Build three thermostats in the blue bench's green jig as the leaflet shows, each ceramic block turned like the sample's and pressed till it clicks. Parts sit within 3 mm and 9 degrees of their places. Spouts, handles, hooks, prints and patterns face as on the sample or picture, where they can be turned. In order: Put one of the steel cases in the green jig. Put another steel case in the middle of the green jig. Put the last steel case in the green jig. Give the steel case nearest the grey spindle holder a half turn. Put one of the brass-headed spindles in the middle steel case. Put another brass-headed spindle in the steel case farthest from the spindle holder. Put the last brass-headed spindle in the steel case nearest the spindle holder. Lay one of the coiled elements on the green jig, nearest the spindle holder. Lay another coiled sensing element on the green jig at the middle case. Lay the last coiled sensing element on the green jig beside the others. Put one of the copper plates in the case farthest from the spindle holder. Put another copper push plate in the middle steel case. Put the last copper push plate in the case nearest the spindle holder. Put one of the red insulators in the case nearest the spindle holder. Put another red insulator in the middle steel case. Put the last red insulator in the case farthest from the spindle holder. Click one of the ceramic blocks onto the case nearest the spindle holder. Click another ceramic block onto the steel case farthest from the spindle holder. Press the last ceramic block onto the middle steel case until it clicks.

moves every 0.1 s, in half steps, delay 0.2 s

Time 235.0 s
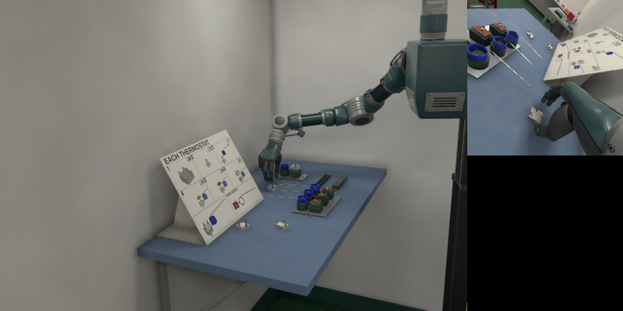C515 R534643693500600499451499413047t515516625i524578626m506578625r490540566l479539559e623580706

R498532496500496500500t500502500i500497500m500498500r500500501
R498526496t500505500i500497500m500497500r500501500
R500520496t501513498i499493499m500493499r500501498l500500498
R502514498t500502500i500499500m500499500r500500499l500499500
R502508498t500495500i500502500r500499501
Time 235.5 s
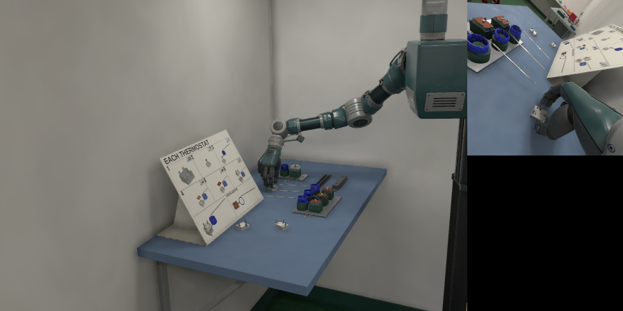C515 R534649693500600499453499412033t515524624i523572625m506573625r490541565l479540559e620582703

R502504498t499492501
Rr500500501l500500501
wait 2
Rt500506500i500496500m500495500
R500500498
Rt500506500i500496500m501495500
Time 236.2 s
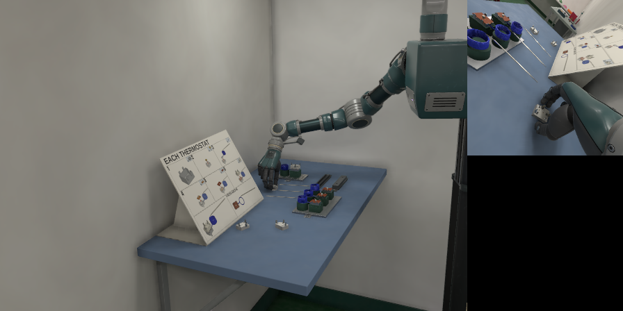C515 R534651693500600499453499412039t515520624i523574625m506574625r490540566l478539560e620582702

Rt500505500i500496500m501495500
Rt500504500i500496500m500495500
Rt500504500i500496500m500495500
Rt500499500i500496500m500501500
Rt500508498i500498500m500497499r500500499
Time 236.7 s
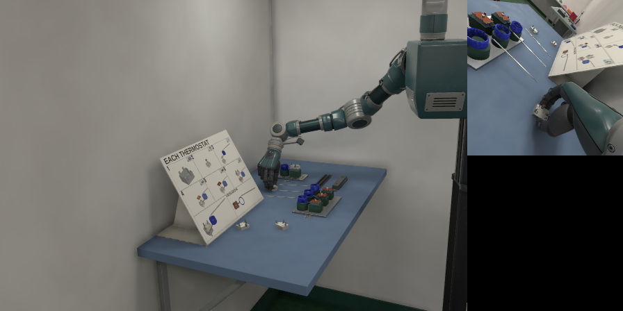C515 R533651693500600499453499412025t515527625i523567625m507567625r490540566l478539560e620582702

R502494498t502521494i499493498m499491496r500500497l501501498
R504484496t503531488i498488496m499485494
R508466492t504531487i498485495m499484493r500500497l501500497
R518450486t503531487i498484495m499483493r500500497l501500497
R537438469r500500497
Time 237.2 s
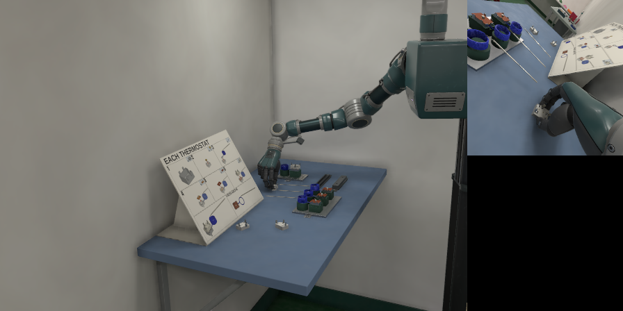C515 R534649693500600500453500412021t515530624i523566625m506566625r490540564l479540558e621581703

R561436453500498500500r500500497l500500498
R581446436r500500497l500500498
R589458428
R595470424r500501498l500501498
R597480424
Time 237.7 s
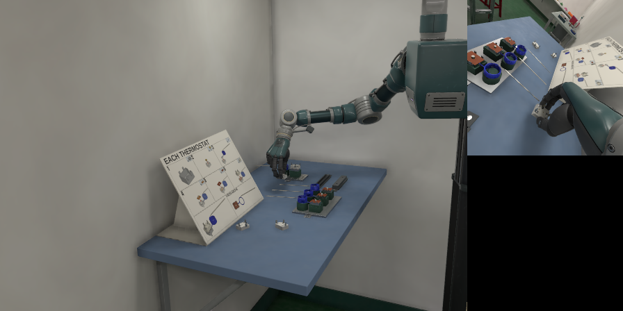C515 R544636685500600500453500412020t515530624i523566625m506565625r490540560l479539554e634580710

R599490424498498500500
R597496422r499501499l500501499
R589502428500498498500
R579510439500498498500
R559516453i499484494r500501499l500501499
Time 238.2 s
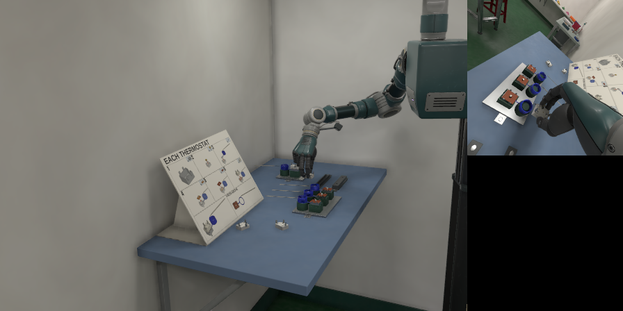C515 R568632667499600500453500412020t515530624i523566625m506565625r490541557l479541552e654575716

R543520467
R522518482
R510514492
R502508496
hold
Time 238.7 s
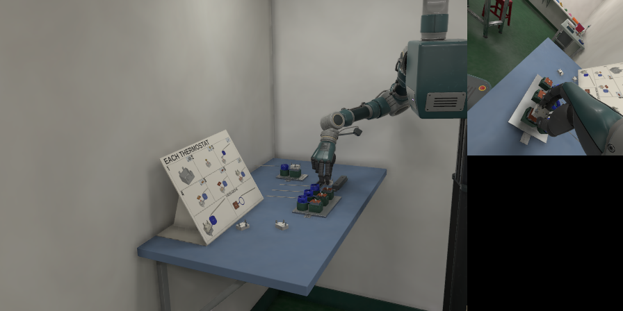C515 R581636657500600500453500411020t515530624i524566625m506565625r490542556l478542551e661574717

hold
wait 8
R502502500500498502500
R502504502498496504500
R502508504498494506500
R502508502
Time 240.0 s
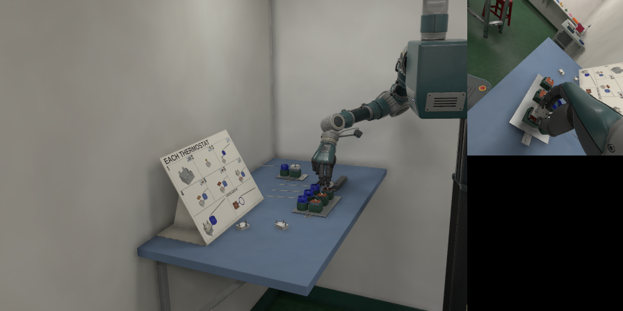C515 R581637657499600500454500411020t515530624i524566625m506565625r490542556l478542551e661574717

R502510500t502531487r500501500
R502508498500498502500
R500508498
R502506498
R502508498
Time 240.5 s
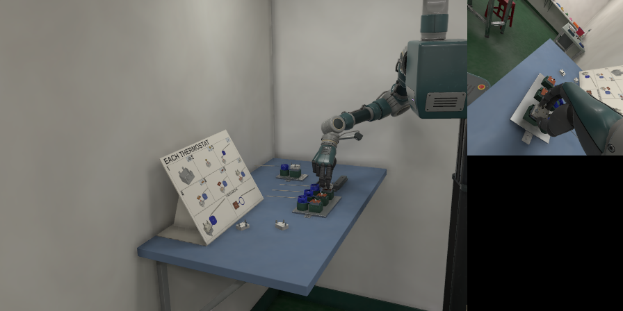C515 R581639658496600499457497410020t515530624i524566625m506565625r490543556l478542551e662574717

R502510498
R502514498
R502518498
R502522498
R502524498
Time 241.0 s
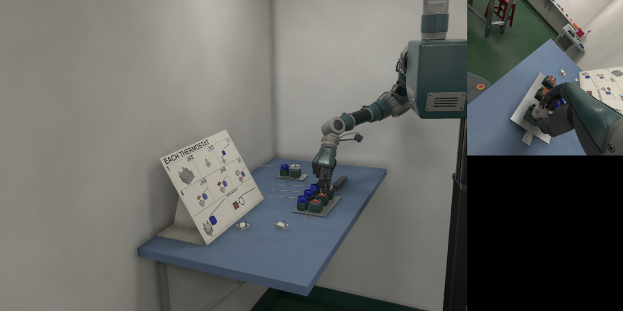C515 R581640658496600499457497410020t514530624i524565625m506565625r490543556l478542551e662575716

R500528500
R500532500
R502536500
R502538500t504532487i497487496m500485495
R502542502
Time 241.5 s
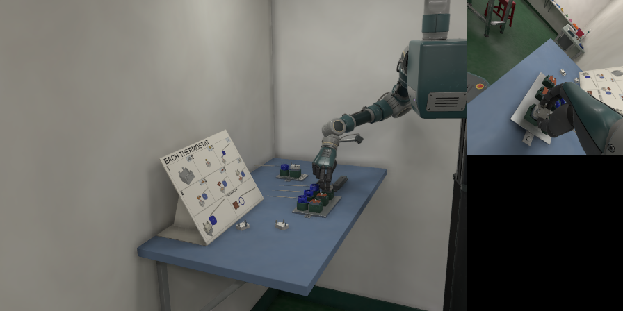C515 R581641657495600499457496410020t514529624i524564624m506564624r490543556l478542551e662576716

R496502500500500498500
hold
R496504498
hold
hold
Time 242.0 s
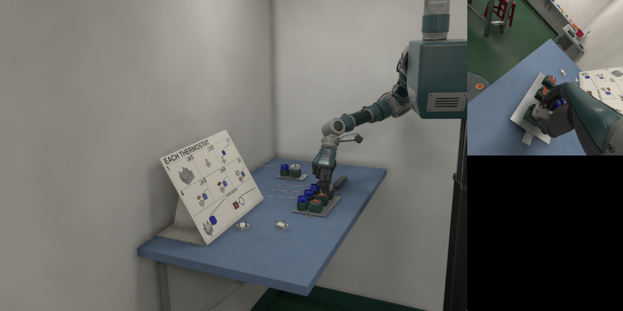C515 R581641657495600498457496410020t515529624i523565624m506564625r490543556l478542551e662575716

hold
R498502498
R498500498
hold
hold
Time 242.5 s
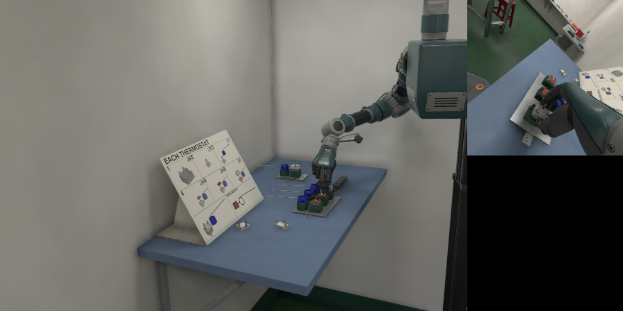C515 R581641657495600498457496410020t515529624i523565624m506564625r490543556l478542551e662575716

R498500498t502528490i499488496m499487494
R498498498t501512497i500495499m500494498
Rt500499500i500501500m501500500
Rm500501500
R500494498t500499500i499502500m500502500
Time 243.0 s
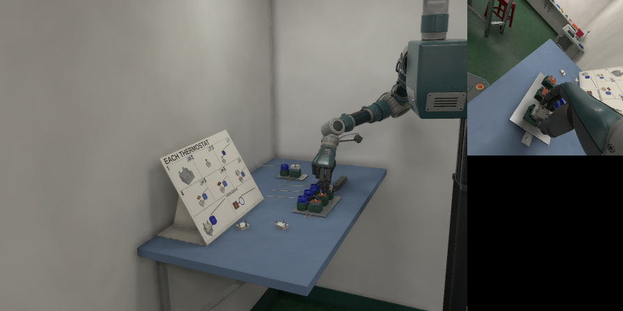C515 R581641657495600498457496410023t516527624i523565625m507565625r490543556l478542551e662575716

R502488498t500499500i500502500m500502500
R502480498t500496500i500504500m500505500
R502470498t500494500i500506501m500506500r500498504l500500503
R498456498t500496500i501505501r500499504l501498505
R490444498i501502500r500498507l501497506
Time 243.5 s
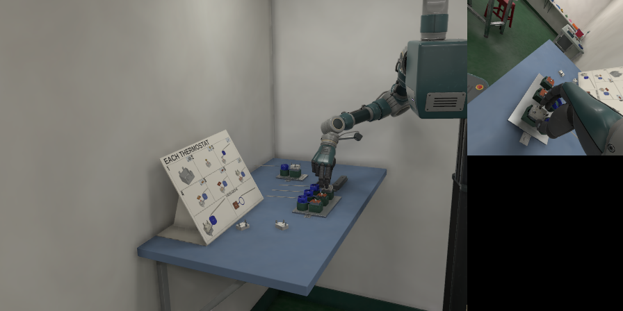C515 R580638657495600498457496410030t515524624i523569625m507569625r490543556l478542551e662574716

R472440503l500499503
R456444505r500499504l500500502
R450462507l500500502
R458480507r500500502
R472492503
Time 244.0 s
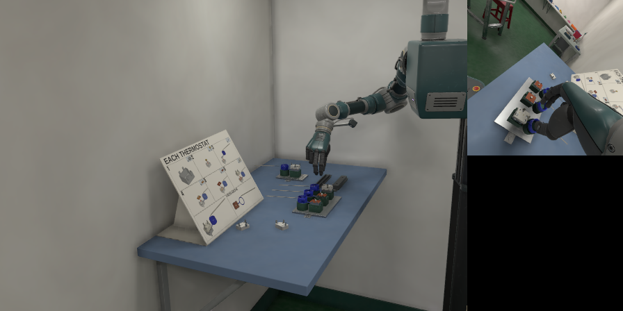C515 R574625659495600498457496410037t515521624i524573625m507573625r490540565l478540557e658572719

R486498500
R494500500l501499501
hold
R500500498
hold
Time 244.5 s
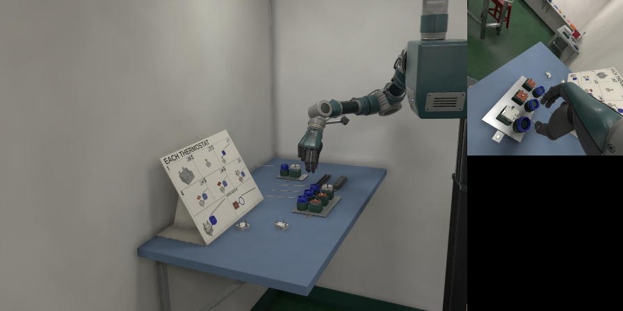C515 R568623660495600498457496410037t515521624i524573625m507573625r490540566l479539560e653574717

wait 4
R502500498
hold
hold
hold
B500502500
B499509500
B497519500
B496530499
B495540499
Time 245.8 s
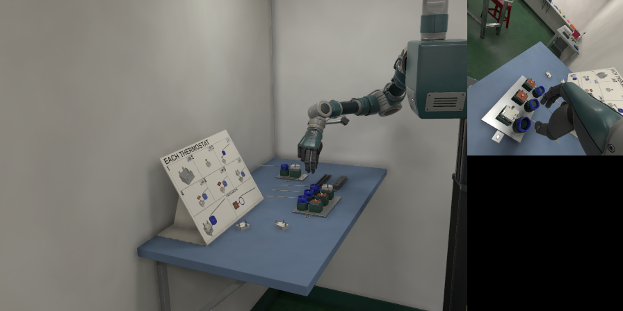C515 R568624659495600498457496410037t515521624i524573625m507573625r490540566l479539560e653574716

B494549499
B493557500
B492563500
B491568499
B491571499
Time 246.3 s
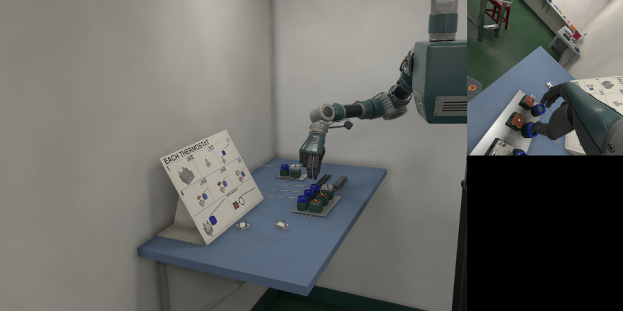C515 R567624638495600498457496410037t515521624i524573625m507573625r490540566l479539560e651574696

B491573499
B491574499
B490573499
B491571499
B492567500
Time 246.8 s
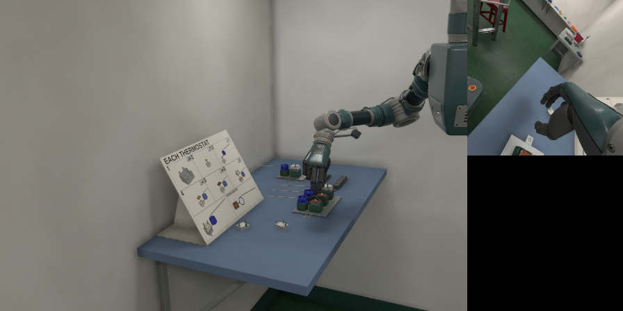C515 R565624603495600498457496410037t515521624i524573625m507573625r490540566l479539560e650574660

B493561499
B493554499
B494546499
B495538500
B496528500
